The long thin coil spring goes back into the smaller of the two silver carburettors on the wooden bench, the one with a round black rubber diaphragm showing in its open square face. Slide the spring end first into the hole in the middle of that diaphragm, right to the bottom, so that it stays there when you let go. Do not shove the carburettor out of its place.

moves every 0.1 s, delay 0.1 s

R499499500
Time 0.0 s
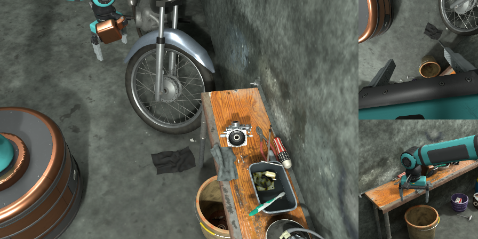C551 R442693489500600500562500579110

R502499497500499500500
R507501492500497500491
R517504482500493499500
R528508470499489499490
R539512459499483498500
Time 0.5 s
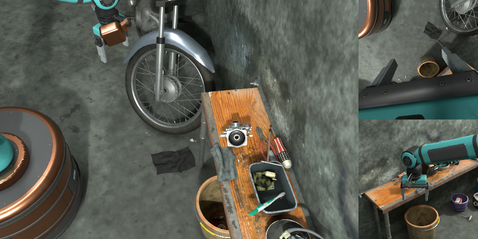C551 R446694485500600500558500582092

R548515450499477498491
R553516445499471497500
R555517443499468497490
R555517443499465496500
R555517443499463495491
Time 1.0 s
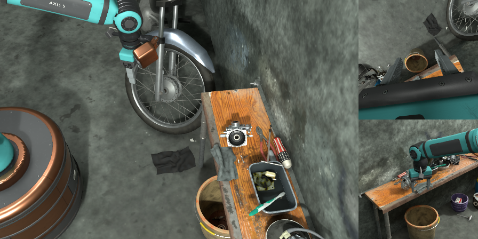C551 R468701463503600500523499597072

R555517443499460495500
R555518444500459495491
R556518444501457495500
R556518444501457495490
R555518444501457495500
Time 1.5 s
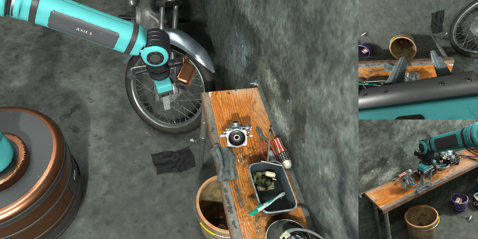C551 R492710439507600504463499593045

R554519445502457496491
R554519445502457497500
R554520445503458497500
R554520445503460497500
R552521446503462498500
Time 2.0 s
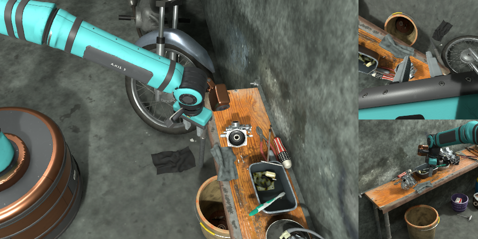C551 R516718415507599513414499552035

R552522446503464498500
R552523446503466499500
R551523447503470499500
R549523448502474499500
R543522454502479499500
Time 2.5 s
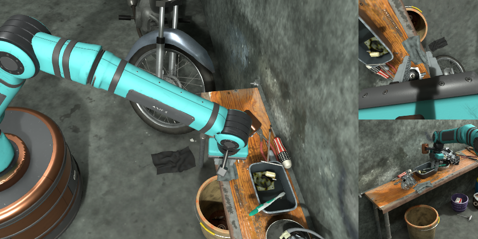C551 R539729392500598520400499502035

R536519461501485500500
R526514472
R517509481500497500500
R509504489
R504501495
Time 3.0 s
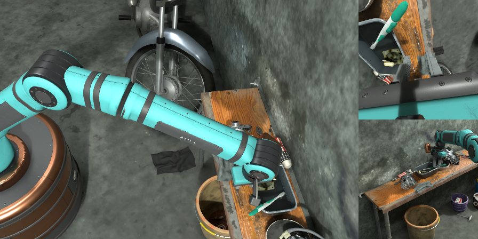C551 R553736377496598521401499485035

hold
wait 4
R498497501
R498496501
hold
hold
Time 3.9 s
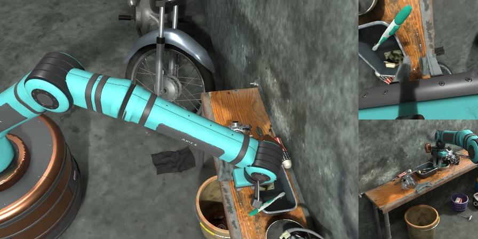C551 R554736377496598521401499485035

hold
R499504499
R498511499
R497524498500499500500
R495535498
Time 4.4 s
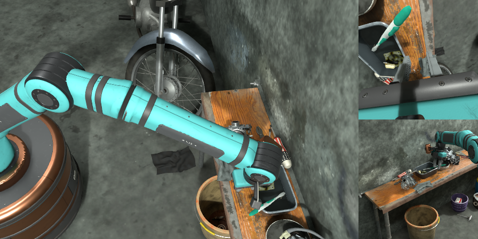C551 R553739377496598521401499485035

R496541498
R497541499
R498534500
R498526500
R499517500
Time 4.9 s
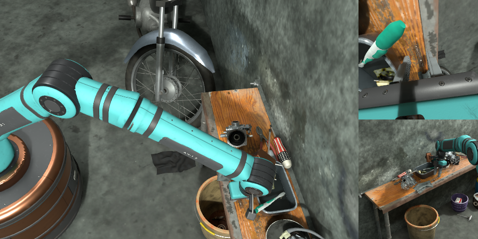C551 R552756376496598521401499484035

R499511500
hold
R499501500
hold
hold
R499499500
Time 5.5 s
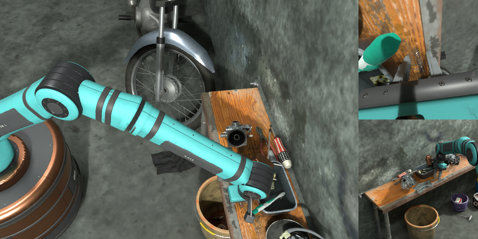C551 R552760376496598521401499484035

R499499500500500499474
hold
R499499499
hold
R499499500500500500496
R499498500500500500496
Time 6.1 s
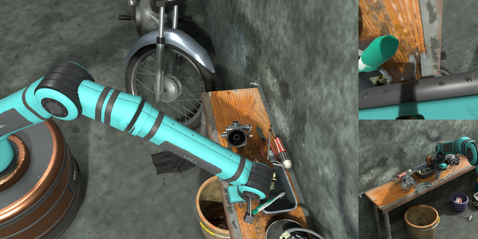C551 R552760376497598521401500484012

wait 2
R499493500
R499486501
R500472504
R501460508499501500500
R504450515497504500500
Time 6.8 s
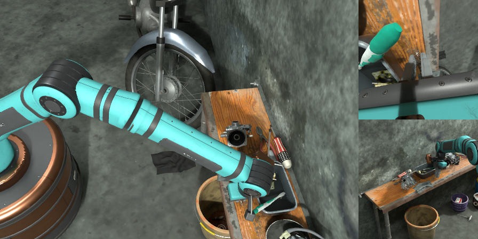C551 R552755377497598521401500484012

R506445522495507500500
R510446531493510499500
R511449537492512499500
R513455544491513499500
R514461547491513500500
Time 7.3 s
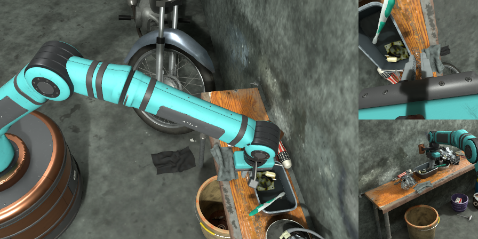C551 R556733389499599512400499497012

R515468550492512500500
R514477550493510500500
R512485545495507500500
R510492538497505500500
R506496527
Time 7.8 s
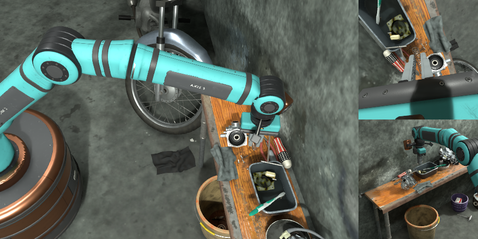C551 R562722409500600501401500513012

R504499518
hold
hold
hold
R499498500
hold
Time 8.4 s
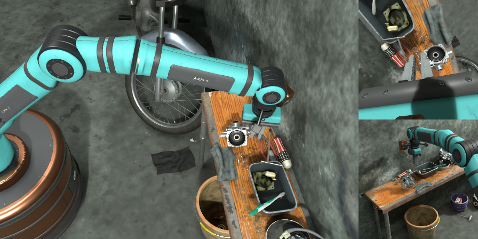C551 R564722415500600501401500514012

R498498500499501500500
R496500497498501500500
R492501495496500500500
R486503491491499501500
R481505489486499502500
R478507490482500503500
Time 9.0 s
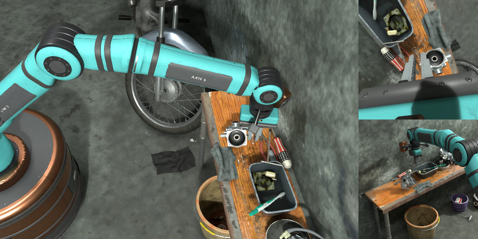C551 R561723413499600494401500515012

R478510493480500503500
R479512497480500503500
R481514501481500503500
R485516507486500502500
R490517512491500501500
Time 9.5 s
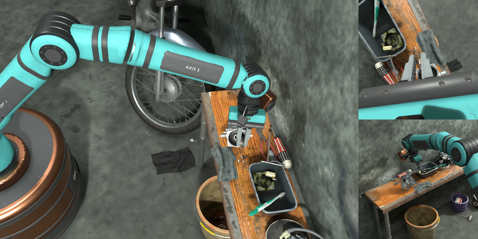C551 R553729411495594467401500515012

R495514513
R498510512498500500500
R499505508
R500503506
hold
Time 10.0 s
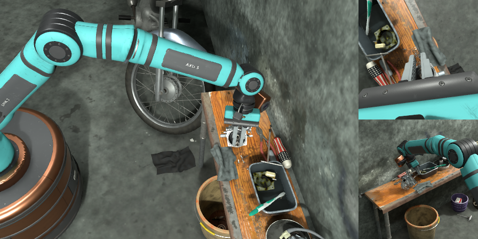C551 R551735416494592461401500515012

hold
R499498500
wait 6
R499498499
hold
hold
R499499501
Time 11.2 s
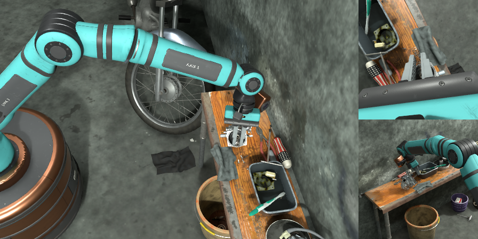C551 R551735416494592461401500515012

R499500503
R499500504
R499500504
R500499502
R500500501
R500500500
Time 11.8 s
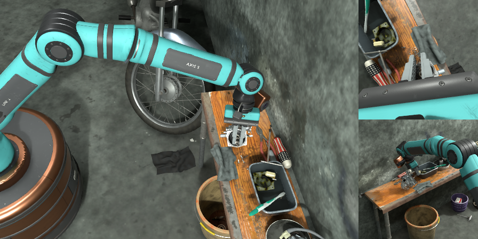C551 R551736418494592461401500515012

R498500500
hold
R497498501
R499498501
R500499501
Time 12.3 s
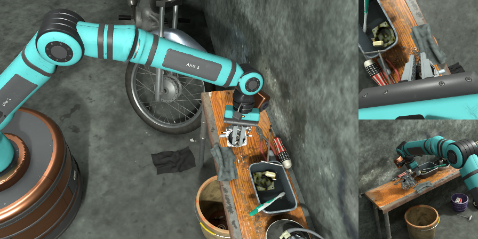C551 R551736418494592461401500515012

R500500502
R500500503
hold
R499499501
hold
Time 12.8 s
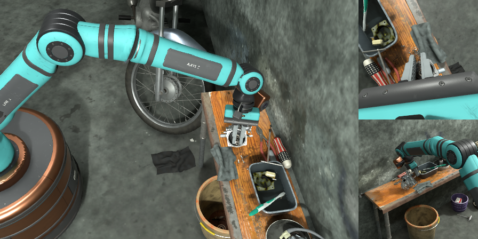C551 R552737419494592461401500515012

hold
hold
R500500502
R500502505
R501504509
R501506512
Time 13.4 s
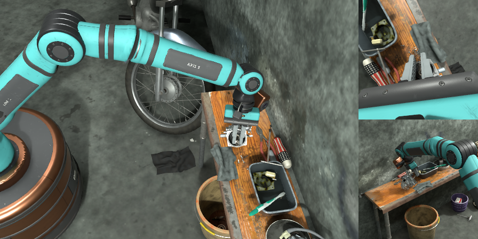C551 R552738419494592461401500515012

R501507512
R501507511
R500505508
R500503507
hold
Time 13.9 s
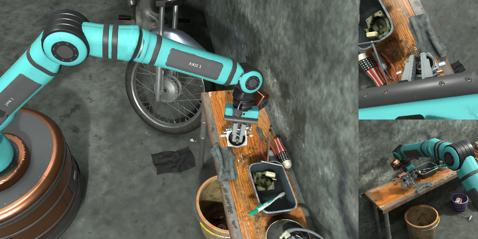C551 R553741424494592461401500515012

hold
hold
hold
R499498500500500500510
hold
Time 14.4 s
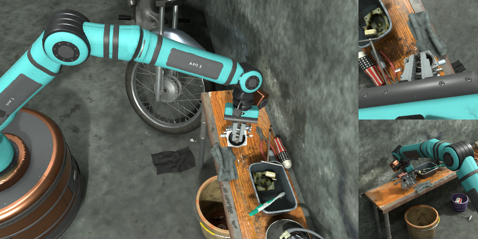C551 R553742425494592461401500515016

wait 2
R499496499
R499492498
R498484495
R498475493
R498464491
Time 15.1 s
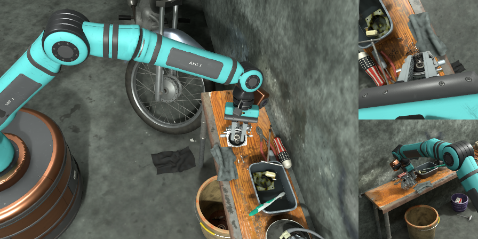C551 R553740425494592461401500515022

R498456491
R498453492500500500520
R498455494
R498463496500500500538
R498474498
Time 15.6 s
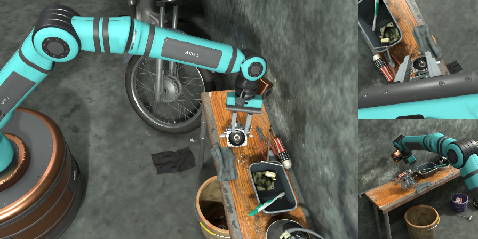C551 R552723421494592461401500514042

R499483499
hold
hold
hold
hold
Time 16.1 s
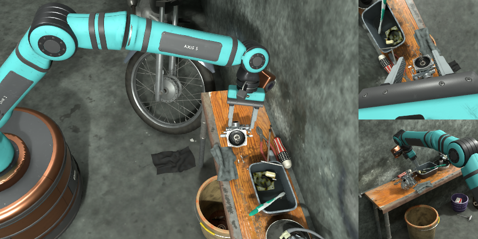C551 R552716421494592461401500514060

hold
hold
hold
hold
hold
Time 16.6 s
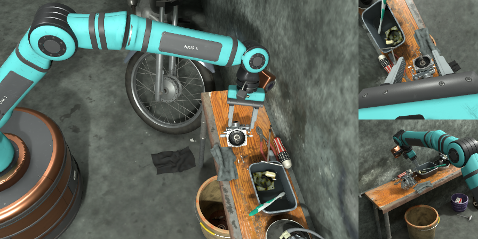C551 R552716421494592461401500514060

hold
hold
hold
hold
hold
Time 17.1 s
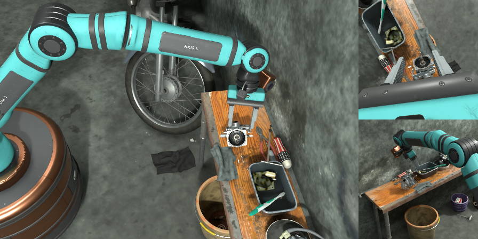C551 R552716421494592461401500514060

done
